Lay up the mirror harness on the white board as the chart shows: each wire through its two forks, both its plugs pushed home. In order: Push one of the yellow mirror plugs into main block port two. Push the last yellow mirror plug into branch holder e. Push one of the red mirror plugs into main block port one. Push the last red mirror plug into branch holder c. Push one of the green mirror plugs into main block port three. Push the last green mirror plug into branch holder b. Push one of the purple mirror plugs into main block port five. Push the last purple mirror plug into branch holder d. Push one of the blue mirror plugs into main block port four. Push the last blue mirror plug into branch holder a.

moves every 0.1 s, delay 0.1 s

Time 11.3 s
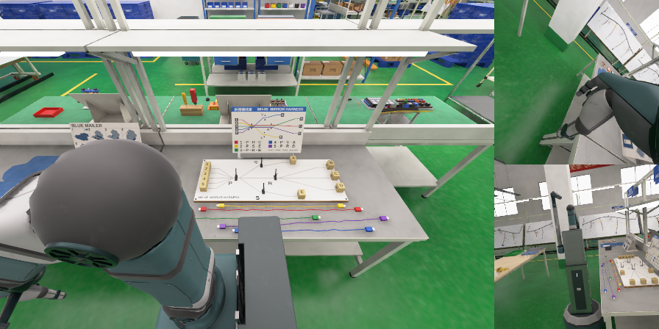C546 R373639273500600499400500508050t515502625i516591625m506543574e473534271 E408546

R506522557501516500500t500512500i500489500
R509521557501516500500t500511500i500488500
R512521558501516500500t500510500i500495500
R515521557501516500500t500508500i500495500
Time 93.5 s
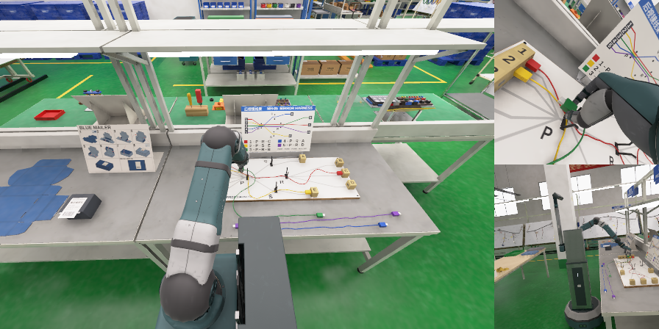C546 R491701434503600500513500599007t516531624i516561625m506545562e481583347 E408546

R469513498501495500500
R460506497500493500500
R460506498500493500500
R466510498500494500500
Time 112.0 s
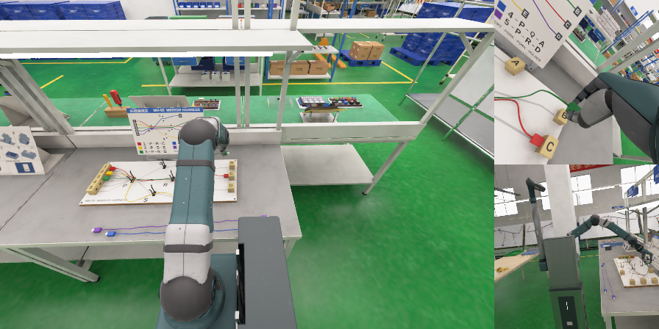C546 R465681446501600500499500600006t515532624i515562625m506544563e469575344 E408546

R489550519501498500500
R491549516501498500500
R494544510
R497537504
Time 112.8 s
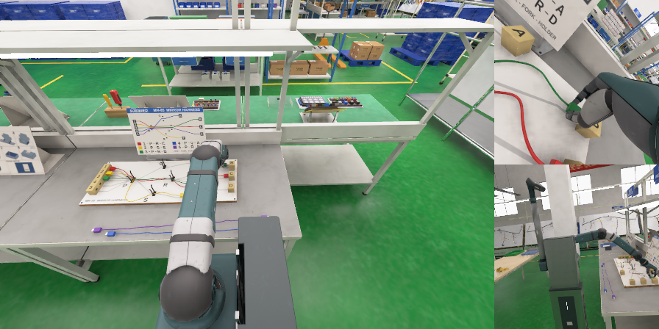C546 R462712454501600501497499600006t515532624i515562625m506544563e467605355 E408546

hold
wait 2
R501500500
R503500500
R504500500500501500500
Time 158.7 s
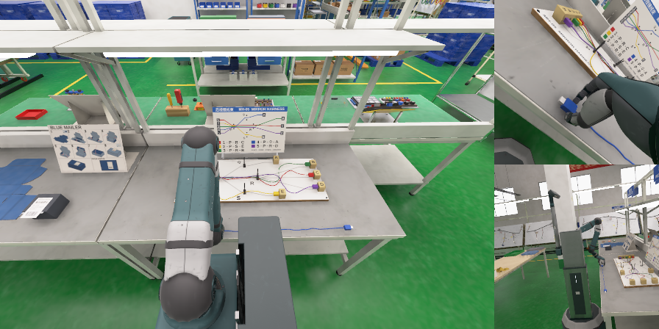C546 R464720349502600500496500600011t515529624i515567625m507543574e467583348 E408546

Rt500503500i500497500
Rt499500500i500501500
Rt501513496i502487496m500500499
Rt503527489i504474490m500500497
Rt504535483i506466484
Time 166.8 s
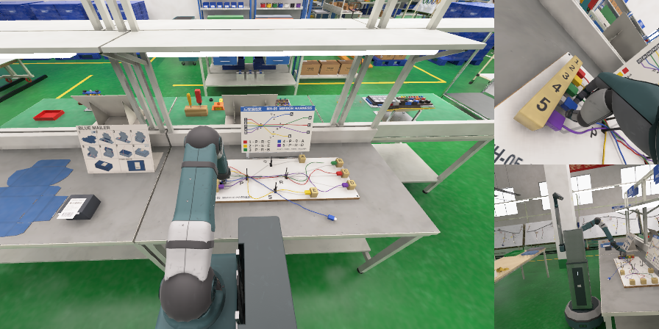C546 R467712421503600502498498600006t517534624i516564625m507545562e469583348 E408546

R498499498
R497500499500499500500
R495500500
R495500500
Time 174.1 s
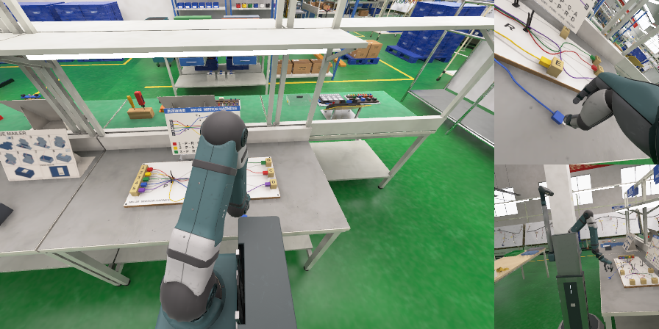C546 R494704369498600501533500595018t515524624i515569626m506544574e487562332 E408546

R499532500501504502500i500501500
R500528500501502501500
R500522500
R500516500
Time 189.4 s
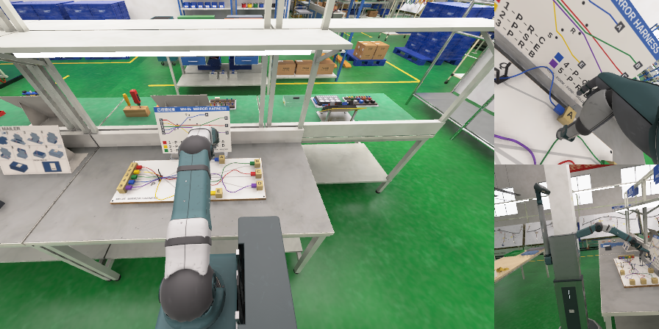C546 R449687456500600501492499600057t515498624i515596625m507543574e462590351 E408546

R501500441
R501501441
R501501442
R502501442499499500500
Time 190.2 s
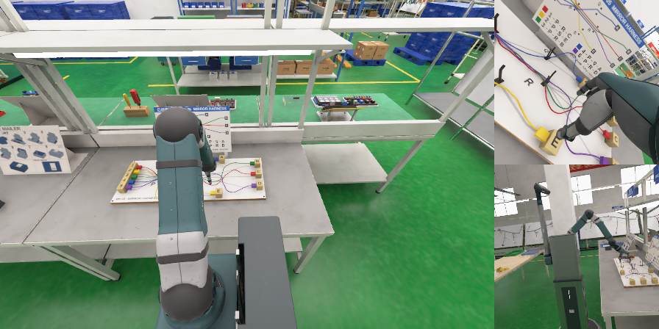C546 R451686407500600501491499600057t515498624i515596625m507543574e462559332 E408546

R502490444499499500500
R502486445
R501484447499499500500
R501484453
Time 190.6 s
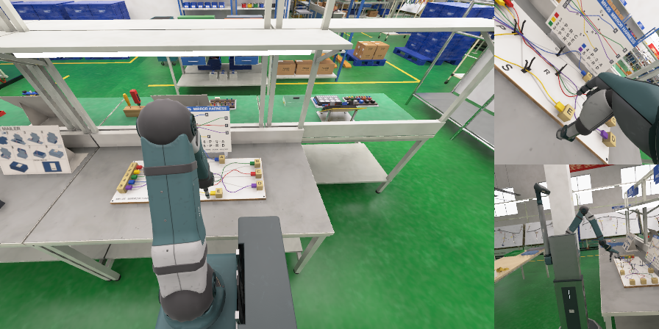C546 R452682384500600501489499599057t515498624i515596625m507543574e463549320 E408546

R501487460498499500500
R500490471494499499500
R500493481492499499500
R499496491494500499500
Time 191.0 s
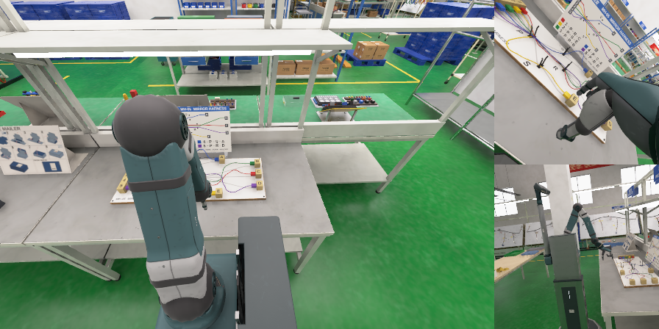C546 R453676367500600498488502599057t515498624i515596625m507543574e464542307 E408546

R499499497497500500500
hold
R500500501
hold
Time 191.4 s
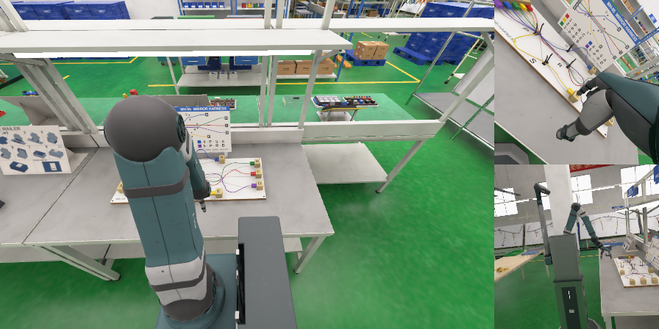C546 R452676364501600493488507599057t515498624i515596625m507543574e464540304 E408546

hold
hold
hold
hold
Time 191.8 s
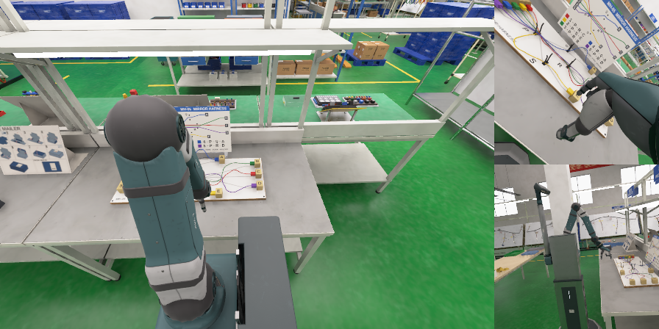C546 R452676364501600493488507599057t515498624i515596625m507543574e464541304 E408546

hold
hold
hold
hold
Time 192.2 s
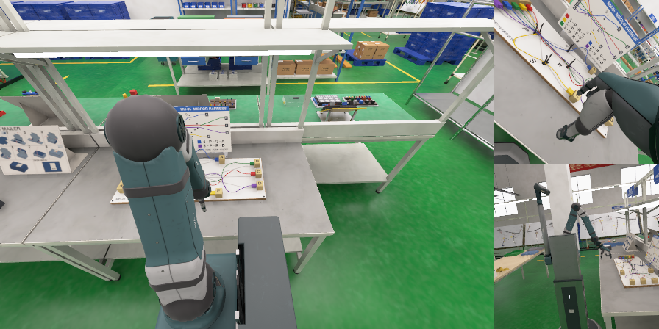C546 R452676364501600493488507599057t515498624i515596625m507543574e464541304 E408546

done
